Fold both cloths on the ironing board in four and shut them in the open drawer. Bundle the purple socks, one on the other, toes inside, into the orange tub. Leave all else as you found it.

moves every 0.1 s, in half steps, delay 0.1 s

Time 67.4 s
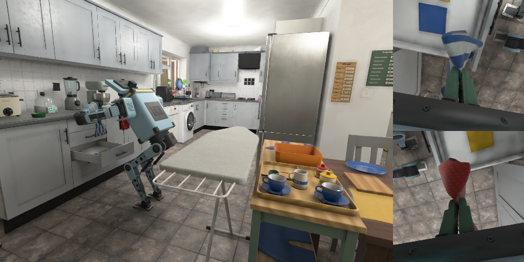C511 R294574837500600499408501538004e337553891 L262595758501600500592499462004e257567686

R498504500500500500500 L500504500500500500500
hold
hold
hold
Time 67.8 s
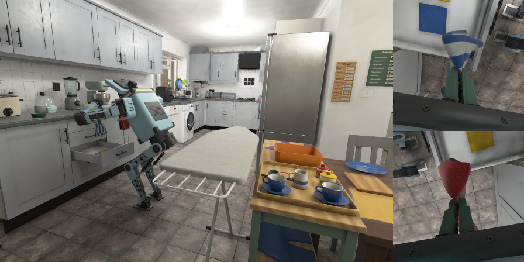C511 R294574837500600499407501538004e338553891 L262595758501600500592500462004e257568686

hold
hold
hold
hold
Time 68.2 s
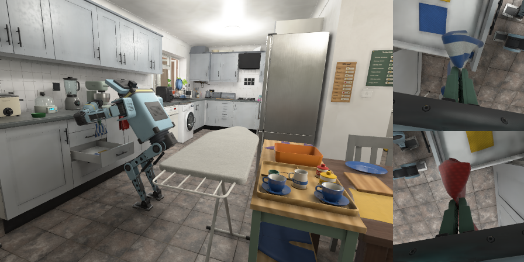C511 R294574837500600499407501538004e337553891 L262596758501600500592499462004e257568686

hold
R500504500500498500500 L500504498500504500500
R498526500500480500500e512498508 L496528493500520500500e504494481
R496550501500460500500e521492514 L491554487500540500500e506486462
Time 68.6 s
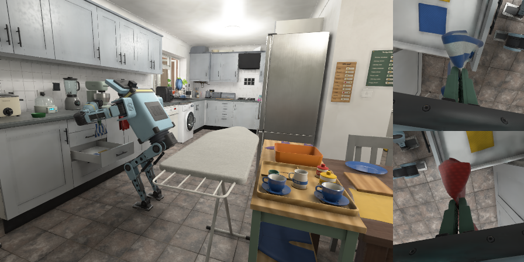C511 R294575837500600499406501535004e338553891 L262597757501600500591500459004e257568686

R494566501500446502500e524488516 L488574482500556502500e510492459
R493576504500440502500e521500512 L486584480500566502500e513512465
R493580504500436500500e514522507 L487588478500568500500
R493584504500434500500e509536502 L487588478500568500500
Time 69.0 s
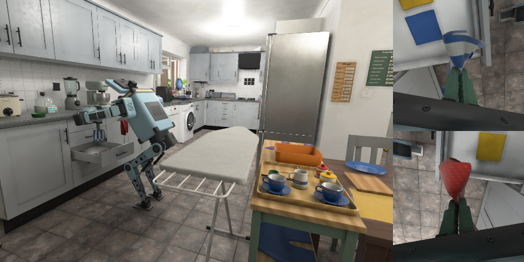C511 R293591837500600500400500495004e342552893 L259613753500600500566500425004e259567678

R491582504500434502500 L485588478500568502500
R493580504500434502500 L485588478500570502500
R492582502500434502500 L487588478498570500500
R492582502500434502500 L487588478498568500500
